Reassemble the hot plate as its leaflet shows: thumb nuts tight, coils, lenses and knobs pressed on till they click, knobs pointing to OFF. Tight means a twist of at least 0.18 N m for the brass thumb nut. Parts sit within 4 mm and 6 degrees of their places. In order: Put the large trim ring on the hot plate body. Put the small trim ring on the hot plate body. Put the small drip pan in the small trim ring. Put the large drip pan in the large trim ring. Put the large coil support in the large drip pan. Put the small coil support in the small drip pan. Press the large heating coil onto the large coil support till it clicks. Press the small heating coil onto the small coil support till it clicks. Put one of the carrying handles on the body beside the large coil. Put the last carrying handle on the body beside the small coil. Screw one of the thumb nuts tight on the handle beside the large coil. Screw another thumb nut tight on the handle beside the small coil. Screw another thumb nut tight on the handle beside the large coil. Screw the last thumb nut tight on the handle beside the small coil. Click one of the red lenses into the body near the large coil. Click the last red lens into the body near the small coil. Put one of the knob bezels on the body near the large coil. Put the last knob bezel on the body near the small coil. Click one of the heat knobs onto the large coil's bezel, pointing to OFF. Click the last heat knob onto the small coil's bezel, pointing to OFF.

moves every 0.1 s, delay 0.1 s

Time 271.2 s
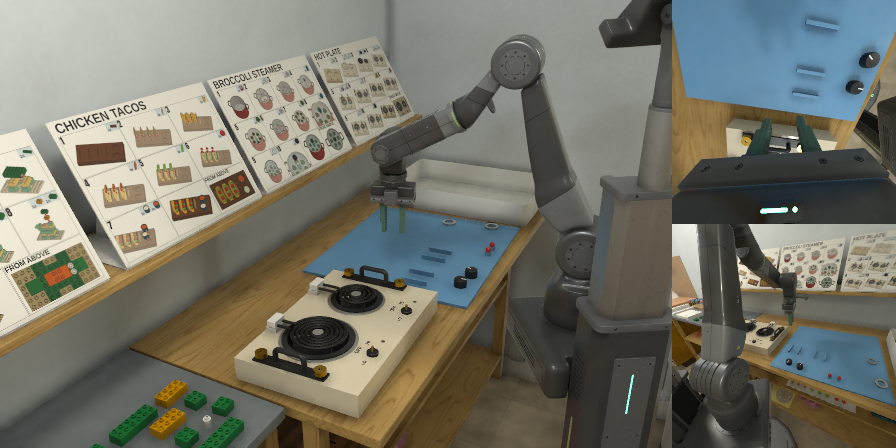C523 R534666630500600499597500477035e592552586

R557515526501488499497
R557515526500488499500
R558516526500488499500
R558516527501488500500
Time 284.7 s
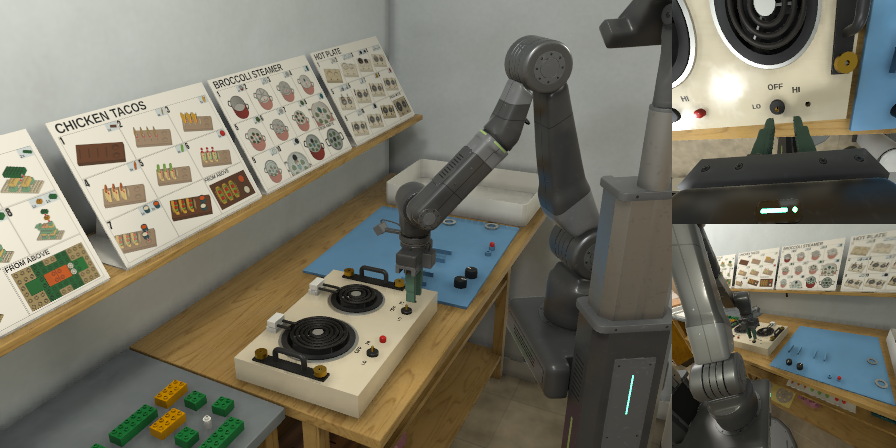C523 R541681575500600500547500588027e598549566

R537502553
R538502553
R537502552
R537502552
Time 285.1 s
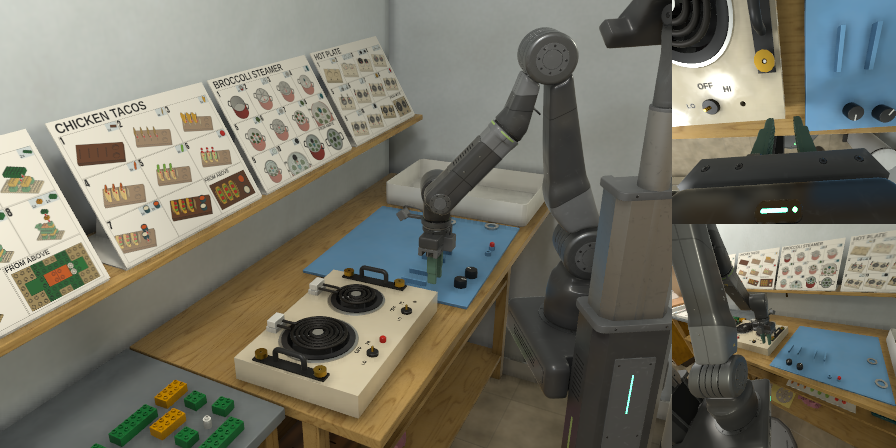C523 R554682595500600499547501588027e603547573

R537502553
R537502553
R537502553
R537502553
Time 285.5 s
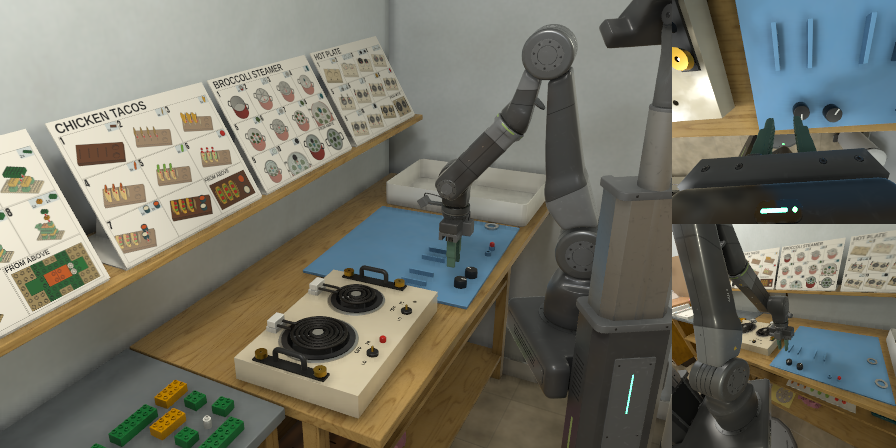C523 R570683617500600499547501588027e606547582

R537503552
R537503552
R536502553
R535502550
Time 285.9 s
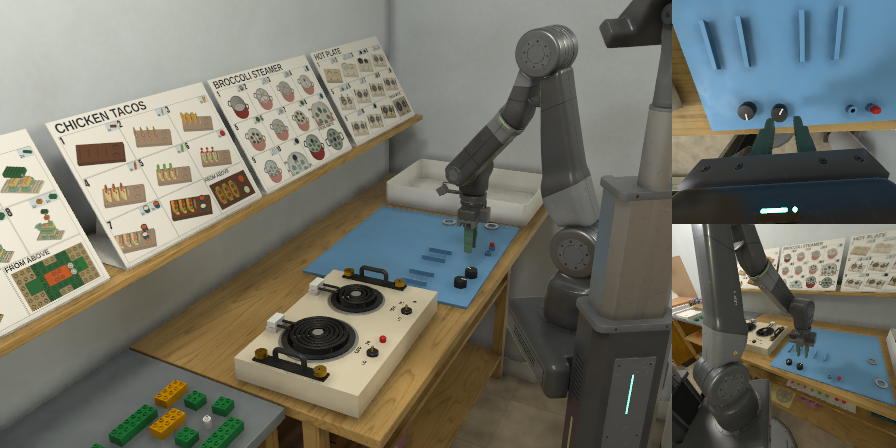C523 R585684639499600499547501588027e608549593

R532502546
R528501541
R525502536
R522503531
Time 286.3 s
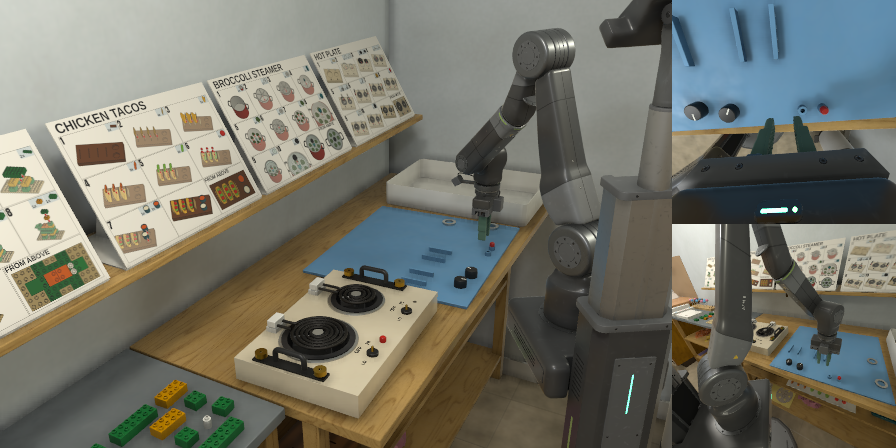C523 R598685659499600499547501588027e611552606

R519504527
R515506520
R511508514
R506509508
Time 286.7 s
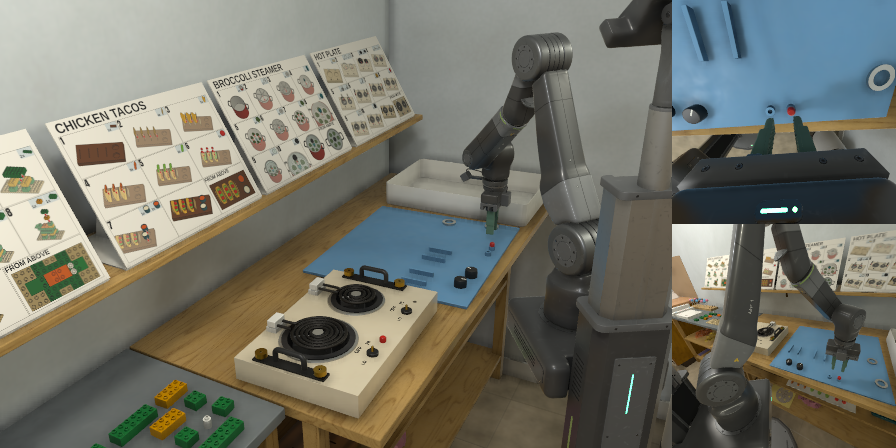C523 R606687671500600500547500588027e613555615

R502509503
R500506500
hold
hold
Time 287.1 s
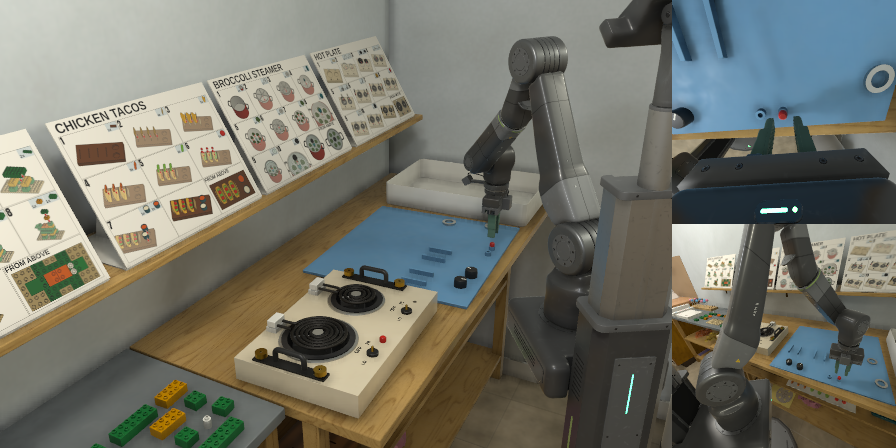C523 R607691674500600500547500588027e612557619

hold
R501499499
R501499498
R501499497
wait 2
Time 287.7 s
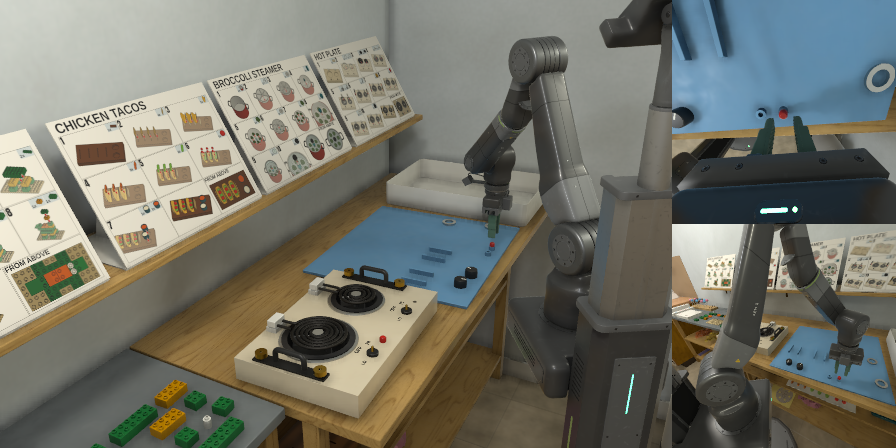C523 R607691673500600500547500588027e612557618

hold
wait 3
R500505499
R500511499
R500514499
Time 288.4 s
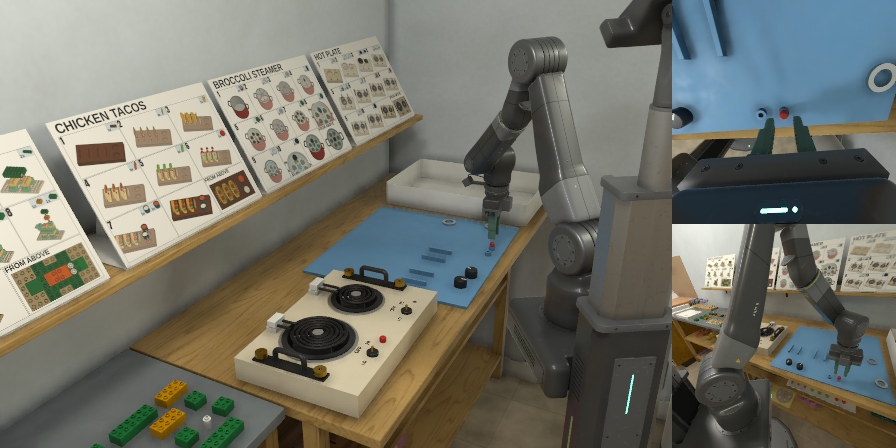C523 R607692673500600500547500588027e612558619

R500514499
R500511499
R500508499
hold
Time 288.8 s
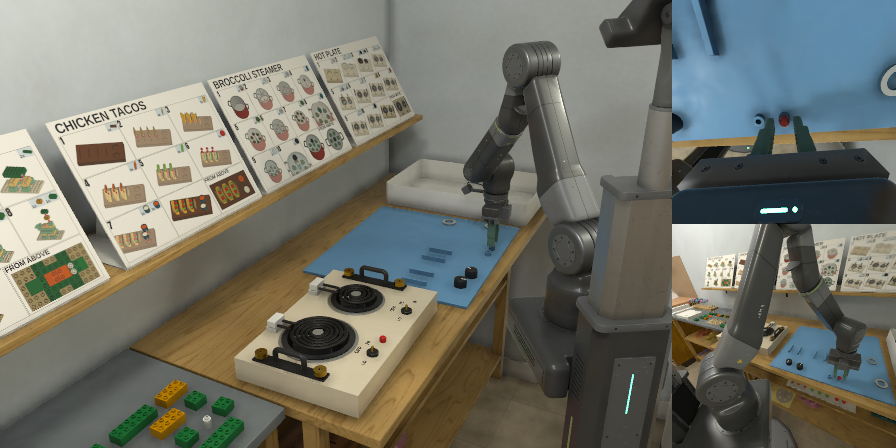C523 R607698673500600500547500588027e610560623

hold
R501499499500500500473
hold
hold
hold
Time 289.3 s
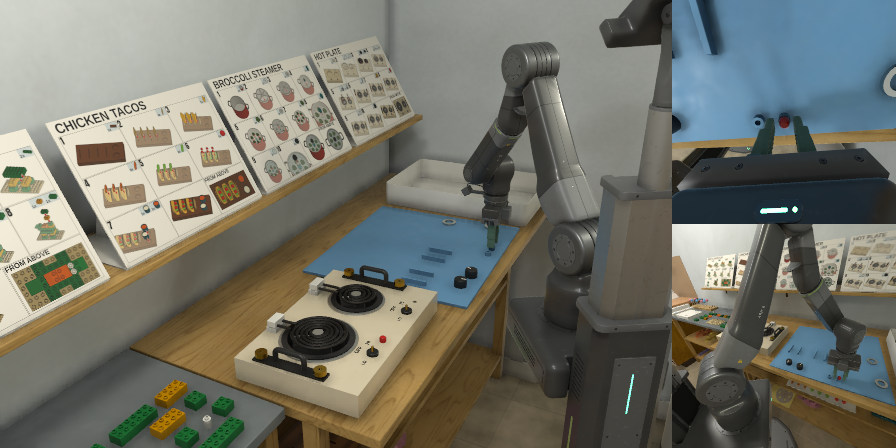C523 R607698673500600500547500588027e610561624

hold
hold
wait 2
R499492498
R497484495
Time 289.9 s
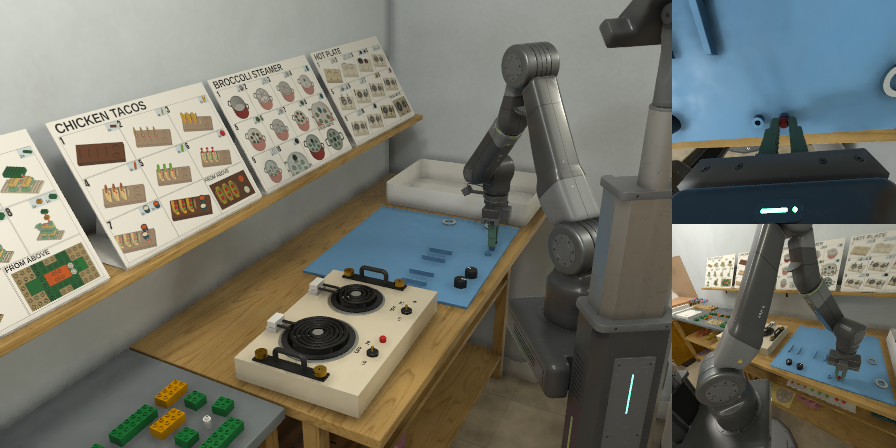C523 R607698673500600500547500588013e610560623

R488483482
R478486469
R470489460
R466491455
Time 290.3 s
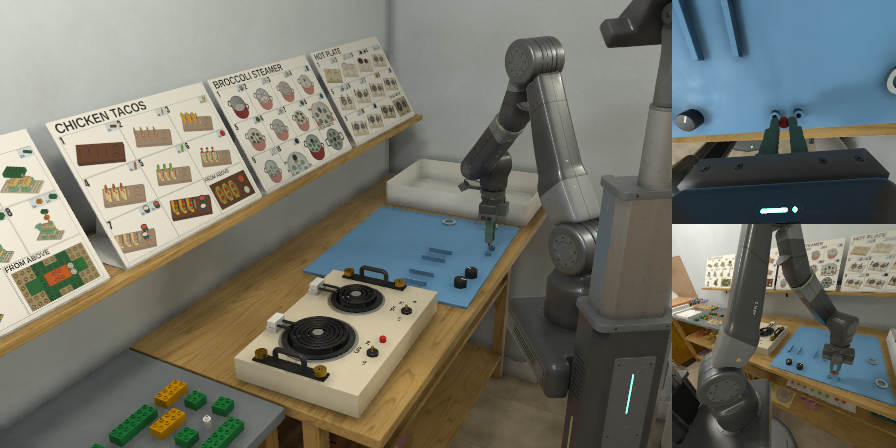C523 R601692664500600500547499588013e608555612

R464491452
R464491452
R465491452
R465491452
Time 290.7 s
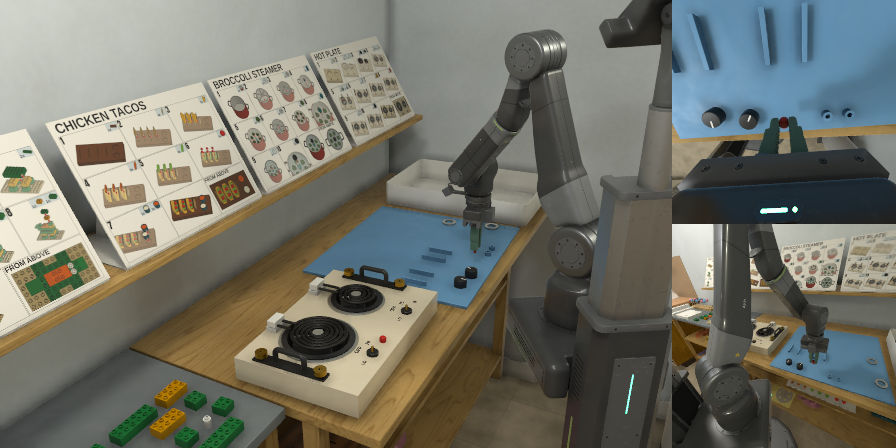C523 R587689646501600501547499588013e605551600

R465491452
R464492453
R464492453
R464491452
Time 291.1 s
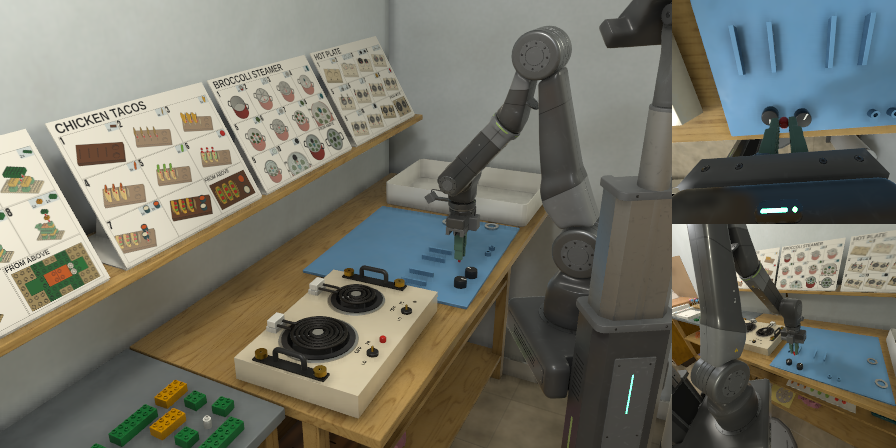C523 R571685623501600501547499588013e604548584

R465491452
R465491453
R466492456
R468492460
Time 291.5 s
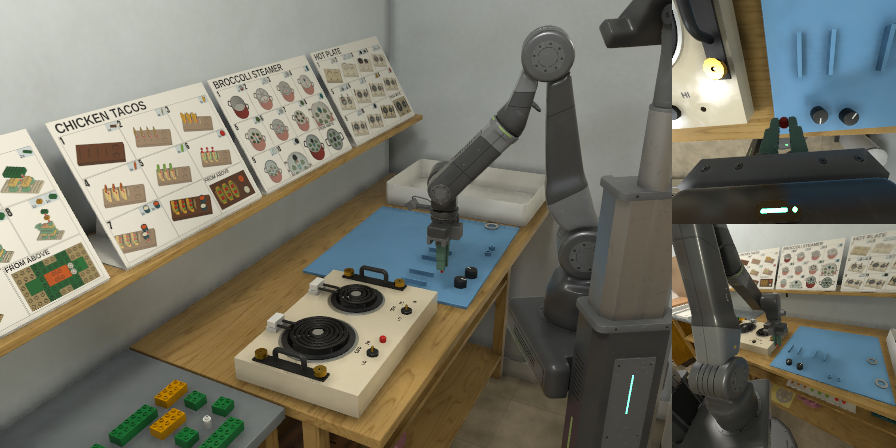C523 R558681605501600501547499588013e604547576

R472494464
R476496468
R479498473
R482500477
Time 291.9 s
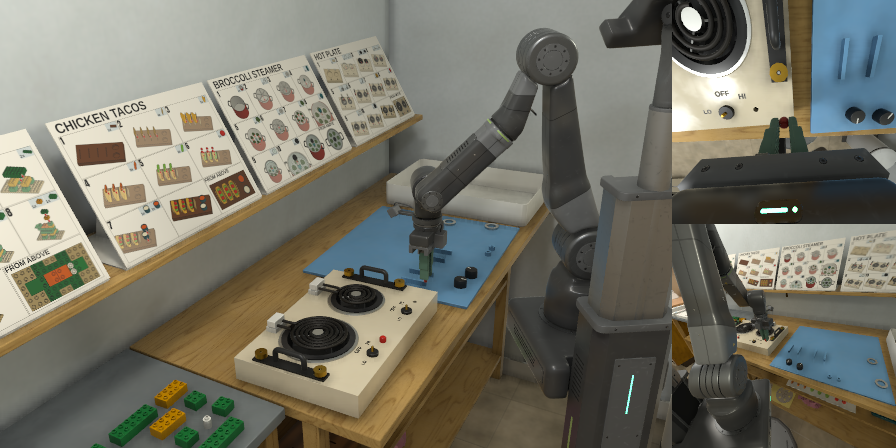C523 R546679588501600501547499588013e601548570

R487504483
R492508488
R496510494
R499509498
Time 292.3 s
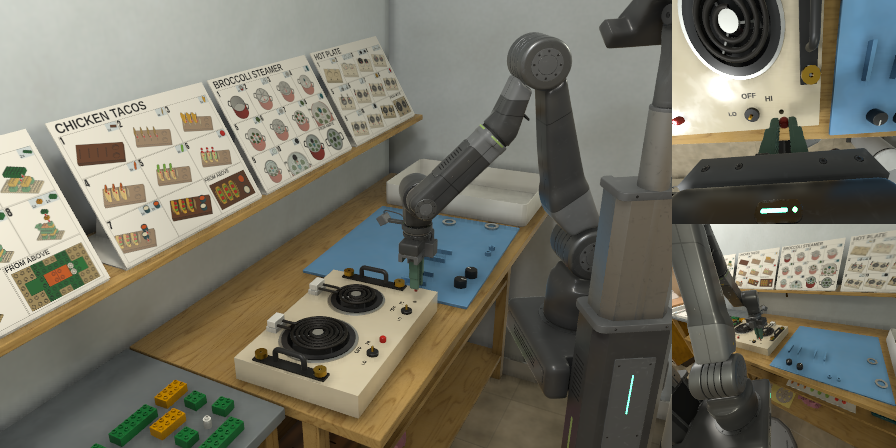C523 R540680580500600500547500588013e596550567

R501505500
hold
R501500501
hold
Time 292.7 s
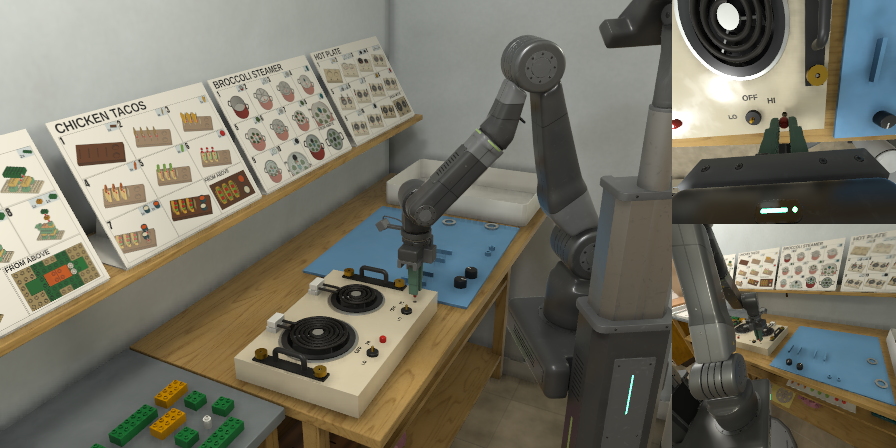C523 R539683580500600500547500588013e594550567

hold
hold
hold
R500500501
hold
R501500501
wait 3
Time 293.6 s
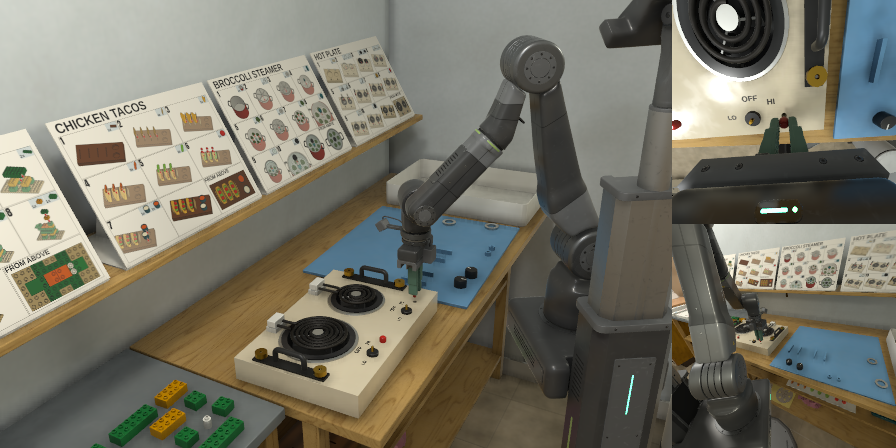C523 R539683580500600500547500588013e593551567

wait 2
R501503501
R501506501
R501508500
R501507500
R501506500
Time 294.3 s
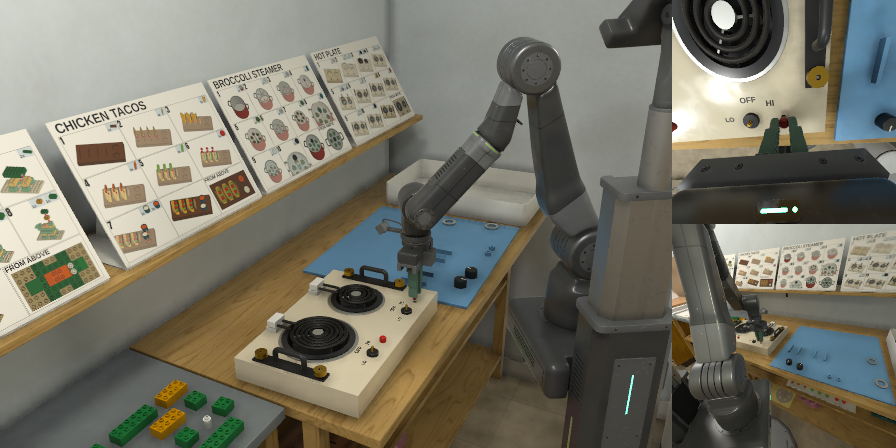C523 R539686580500600500547500588013e590552567

R501505501
hold
hold
R501499500
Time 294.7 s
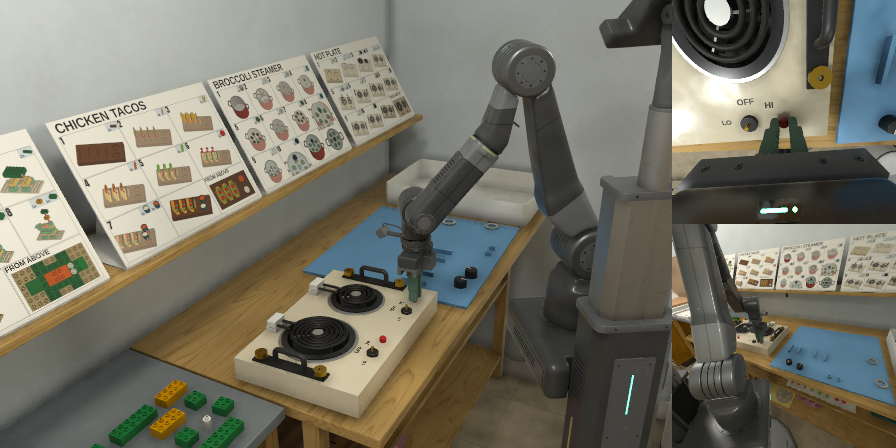C523 R539688580500600500547500588013e589552567

hold
R501500500
R501502500
R501503501
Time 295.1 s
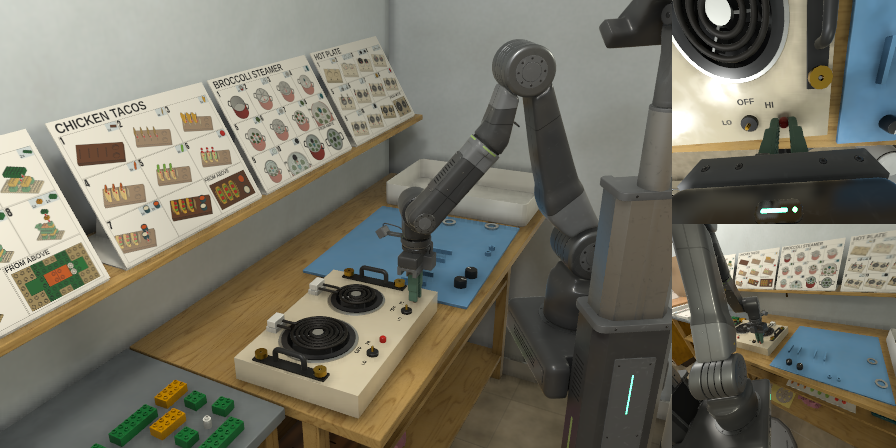C523 R539688580500600500547500588013e589552567

R501504501
R501505500
R501507500
R501509500
